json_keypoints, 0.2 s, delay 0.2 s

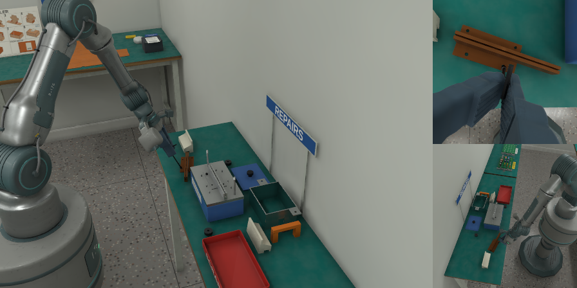R 408 377 80, 42 -6 -91, -7 -100 3, 3. Base. Camera 438 -901 898, 9 84 -53, 99 -13 -3
{"arm": {"points": [357.6, 384.3, 188.9, 408.4, 388.4, 79.6, 406.9, 365.8, 80.4]}, "base": [0.0, 0.0, 0.000]}

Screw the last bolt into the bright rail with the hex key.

{"arm": {"points": [317.3, 391.4, 162.8, 393.2, 390.3, 69.2, 390.3, 370.4, 69.3]}}
